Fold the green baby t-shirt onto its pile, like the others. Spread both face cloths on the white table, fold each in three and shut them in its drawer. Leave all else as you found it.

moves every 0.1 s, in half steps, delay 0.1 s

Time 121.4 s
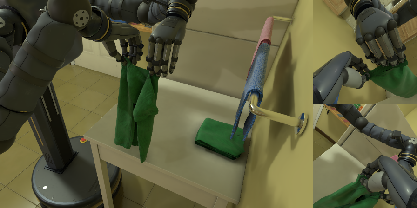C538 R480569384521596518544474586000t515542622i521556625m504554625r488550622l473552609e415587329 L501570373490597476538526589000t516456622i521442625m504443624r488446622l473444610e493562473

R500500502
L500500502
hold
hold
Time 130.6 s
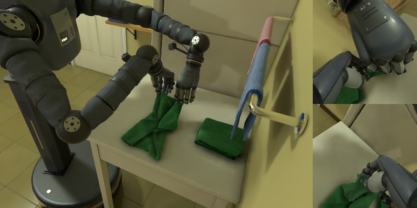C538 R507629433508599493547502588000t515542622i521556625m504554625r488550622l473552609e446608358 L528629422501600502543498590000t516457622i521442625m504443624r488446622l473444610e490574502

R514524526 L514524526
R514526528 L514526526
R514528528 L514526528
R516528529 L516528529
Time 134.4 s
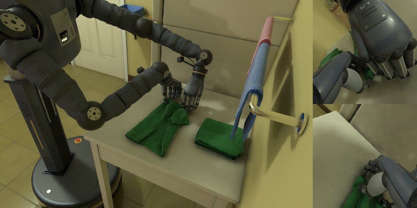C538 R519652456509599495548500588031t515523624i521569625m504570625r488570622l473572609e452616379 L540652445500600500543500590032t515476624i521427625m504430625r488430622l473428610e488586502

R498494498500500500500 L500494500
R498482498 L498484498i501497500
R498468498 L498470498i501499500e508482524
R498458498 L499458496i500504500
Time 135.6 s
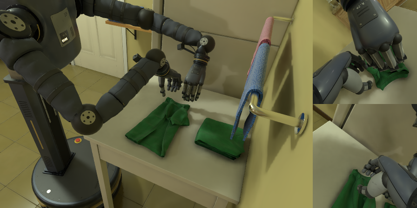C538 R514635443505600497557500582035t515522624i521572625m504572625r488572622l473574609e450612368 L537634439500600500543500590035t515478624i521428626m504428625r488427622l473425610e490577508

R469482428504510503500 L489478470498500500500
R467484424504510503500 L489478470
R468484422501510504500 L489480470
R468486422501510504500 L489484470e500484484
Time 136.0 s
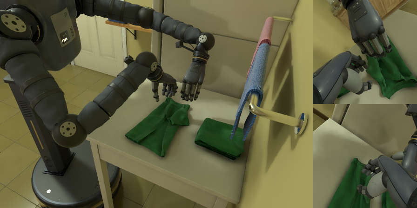C538 R508631429503600499562499578035t515522624i521572625m504572625r488572622l473574609e443611358 L535630433500600500543500590035t515478624i521428626m504428625r488427622l473425610e491576506

R469488426501508504500 L489486470
R469492428501506504500 L488486472
R470492431502506502500 L488488474
R473492437502506502500 L490488476
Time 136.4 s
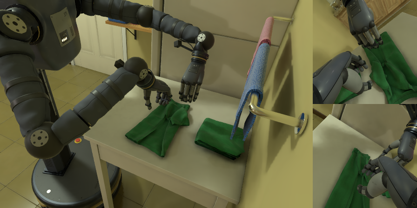C538 R500629411501600500567499574035t515522624i521572625m504572625r488572622l473574609e428607343 L532627426500600500543500590035t515478624i521428626m504428625r488427622l473425610e490573502

R479496454500504502500 L493492483
R491498478
L500500500
hold
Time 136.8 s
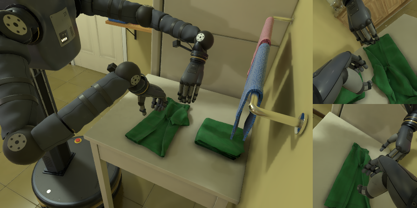C538 R497628404500600500569500573035t515522624i521572625m504572625r488572622l473574609e424605339 L531625423500600500543500590035t515478624i521428626m504428625r488427622l473425610e490573500

hold
hold
R501500494500506500500 L500494500
R504500488500512500500i500501500m500501500r500501500l499501500 L500488502
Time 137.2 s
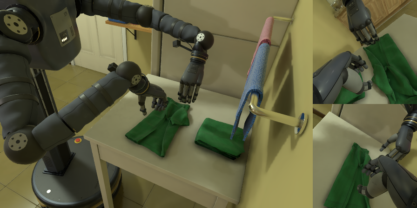C538 R497628404500600500570500572035t515522624i521572625m504572625r488572622l473574609e424605338 L531625424500600500543500590035t515478624i521428626m504428625r488427622l473425610e490572500

R504500485500516500500 L500484502
R505500483500518500500t500499500 L500482502498500502500
R507502481500520500500 L499478504
R507504479500522500500t500499500i500501500r500501500l500501500 L499476504
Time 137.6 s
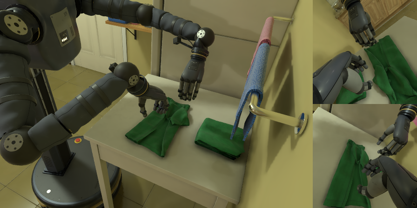C538 R498628401500600500578500563036t515521624i521573625m504573625r488573622l472575609e422605338 L531622424499600499543502590035t515478624i521428626m504428625r488427622l473425610e491571501

R507504479500522500500 L499476504
R507502479500522500500t500499500m500501500 L499476504
R508502477500524500500 L500472502498502502500
R508504477500526500500t500499500i500501500m500501500r500501500l500501500 L500470502
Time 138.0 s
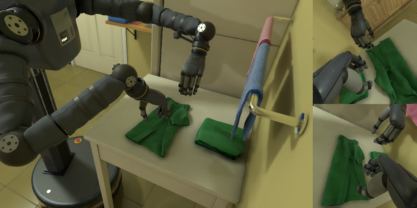C538 R500629396500600501588500547038t515520624i521573625m504574625r488574622l472576609e419605337 L531616425499600498543502590035t515478624i521428626m504428625r488427622l473425610e491569503

R510506477500528500500 L499470504
R510508477500530500500t500499500m500501500l500501500 L499470504498500502500
R510508477498530500500 L499470504
R510508477498530500500t500499500i500501500m500501500r500501500l500501500 L499470506e503478507
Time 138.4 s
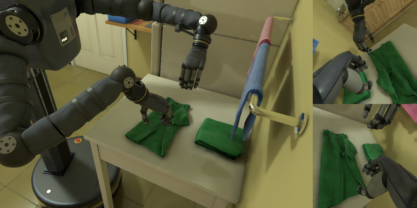C538 R502631390500600500597500526040t515520624i521574625m504574626r488575622l472577609e418606337 L531609425498600497543504590035t515478624i521428626m504428625r488427622l473425610e491566503

R510508477500530500500t500499500 L499468504498500500500
R509508479500532500500t500498500i500501500m500501500r500501500l500501500 L499468504
R511510481500532500500l500501500 L497470504498500502500
R511512481500532500500i500501500m500501500r500501500l500501500 L499470504
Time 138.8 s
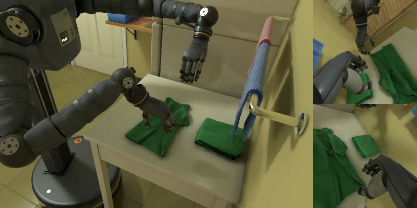C538 R505633386500600501600500502042t515518624i521575625m504575626r488576622l472578609e419609339 L531602426498600495543505590035t515478624i521428626m504428625r488427622l473425610e492562505

R511512481500532500500 L499472504498502502500
R513512482498532502500 L499472504
R513512484498532502500 L499472504
R513514484500532500500 L499472504498500502500
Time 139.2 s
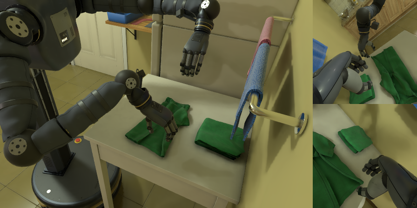C538 R508635382499600500597501478043t515518624i521576625m504576626r487577622l472578609e421612342 L531596427497600494544506590035t515478624i521428626m504428625r488427622l473425610e492560505

R513518484500530500500 L499476504
R512518486498530500500 L499478504
R510518487498530500500 L500480502
R507520493500528500500 L500480502
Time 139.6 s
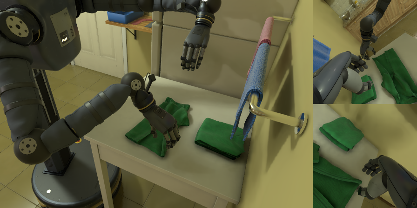C538 R510639378500600500590500455043t515518624i521576625m504576626r487577622l472578609e423615346 L531591428496600493544508589035t515478624i521428626m504428625r488427622l473425610e492558506

R505522497500522500500e508508511 L498482502498500502500
R502520498500514500500e503506509 L498486502
R500520498e497506506
R498522500500502500500 L500498500
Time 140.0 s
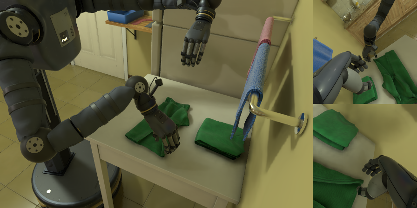C538 R511644378500600501584501445043t515518624i521576625m504576626r487577622l472578609e424617349 L530588428496600492544509589035t515478624i521428626m504428625r488427622l473425610e492556506

R498522500 L500500500
R500522502
R500522502
R500520500
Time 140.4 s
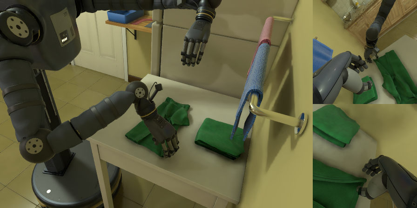C538 R511649378500600501583501445043t515518624i521576625m504576626r487577622l472578609e423618349 L531588428496600492544509589035t515478624i521428626m504428625r488427622l473425610e492556506

R500518500
R500516500
hold
hold
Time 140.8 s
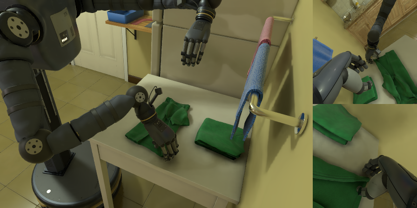C538 R511652378500600501584501445043t515518624i521576625m504576626r487577622l472578609e422619350 L531588428496600492544509589035t515478624i521428626m504428625r488427622l473425610e492556506

hold
Rt500502500i500499500m500499500r500494500l500494500
R500500500t501508499i500496499m500497499
Rt500503500i500499500m500499500
Rt501508499i500496499m500497499r500497500l500498500
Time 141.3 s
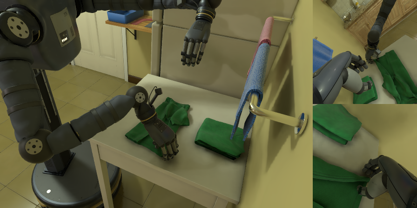C538 R511652378500600501584501445037t515522624i521574625m504574625r487571622l473573609e422619350 L531588428496600492544509589035t515478624i521428626m504428625r488427622l473425610e492556506

Rt500498500i500501500m500500501
Rt500504500i500498500m500498500l500498500
Rt499498501i500499501m500498500r500502500l500501500
Rt500503500i500499500m500499499r500499500l500499500
Rt501510498i500495499m500497499r500498500l500498500
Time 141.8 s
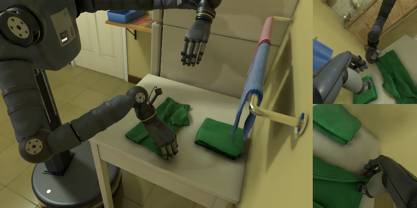C538 R511652378500600501584501445033t515524624i521572625m504572625r487570622l473572609e422619350 L531588428496600492544509589035t515478624i521428626m504428625r488427622l473425610e492556506

Rt500499500i500499500m500499500r500501500l500501500
Rt500498501i500501501m500501501r500498500l500498500
Rt500501500i500499500m500499500r500498500l500498500
Rt500499500i500498500m500497500r500499500l500499500
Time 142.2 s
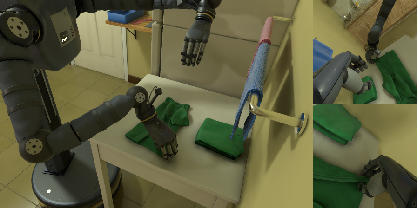C538 R511652378500600501584501445031t515526624i521571625m504572625r488568622l473570609e422619350 L531588428496600492544509589035t515478624i521428626m504428625r488427622l473425610e492556506

Rt500504499m500498499r500498500l500497500
Rt500509498i500495499m500498499r500498500
Rt501515496i500492498m500497499
Rt501513496r500498500
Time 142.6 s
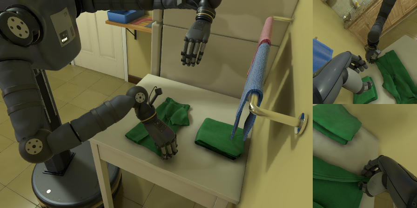C538 R511652378500600501584501445020t515532623i521567625m504569624r488566622l473568609e422619350 L531588428496600492544509589035t515478624i521428626m504428625r488427622l473425610e492556506

Rt501509498i500495499m500496500r500498500l500498500
Rr500498500
Ri500498500m500497500r500498500l500498500
Rt500503500i500497500m500497500r500497500l500497500
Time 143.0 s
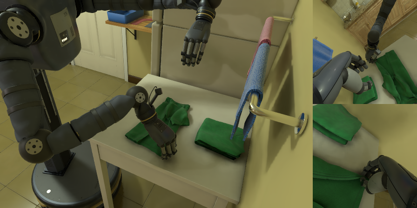C538 R511652378500600501584501445004t517544620i521560623m504564624r488564622l473566609e422619350 L531588428496600492544509589035t515478624i521428626m504428625r488427622l473425610e492556506

Ri500497500m500497500r500497500l500497500
Rt500503499i500497500m500497500r500497500l500497500
Rt500504499i499496500m500497500r500497500l500497500
Ri499496499r500497500l500497500
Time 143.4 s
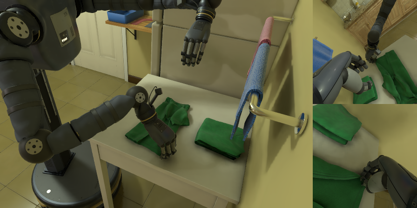C538 R511652378500600501584501445000t517545620i521559624m504561624r488560622l473562609e422619350 L531588428496600492544509589035t515478624i521428626m504428625r488427622l473425610e492556506

Rt500505499i500495499m500498500
Rt500506498i500495498m500498499r500498500l500498500
Ri500494498r500498500l500498500
Rt500506498m500498500r500498500
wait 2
Ri500493498r500499500l500499500
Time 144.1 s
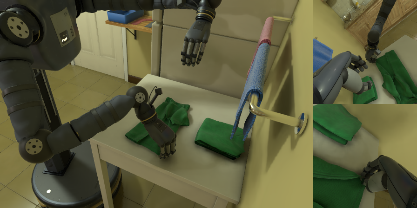C538 R511652378500600501584501445000t516546621i521559624m504557624r488556622l473558609e422619350 L531588428496600492544509589035t515478624i521428626m504428625r488427622l473425610e492556506

Rt500506497m500499499
hold
Ri499492498l500499500
Rt501507498m500499500
hold
R500496500r500499500
R498488502502500502500t501508497i500492497m500498500l500499500
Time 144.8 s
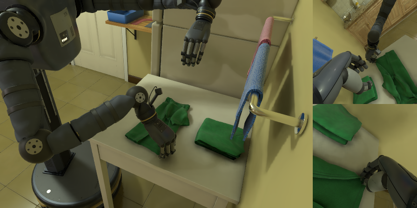C538 R511652378500600501584501445000t516545622i521558625m504557624r488555622l473557609e422619350 L531588428496600492544509589035t515478624i521428626m504428625r488427622l473425610e492556506

R495482503501500504500r500498500
R495480505501500504500
R493482507501500504500t501509497i499491497m500498499l500499500
R489484506503500505500
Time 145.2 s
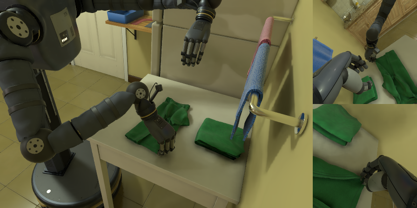C538 R510648379497600502583504445000t516545622i521558625m504556624r488553622l473556609e423618350 L531588428496600492544509589035t515478624i521428626m504428625r488427622l473425610e492556506

R487488508
R484490510501500504500
R484492512503500505500m500498499r500499500
R484492512503500505500t501509496l499499500
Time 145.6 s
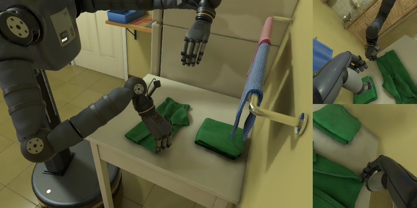C538 R506646381494600504583507445000t516546622i521559625m504556624r488553622l473555609e423618350 L531588428496600492544509589035t515478624i521428626m504428625r488427622l473425610e492556506

R482496511501500504500i500490497
R482498513501500504500
R482502513503500505500
R484506512
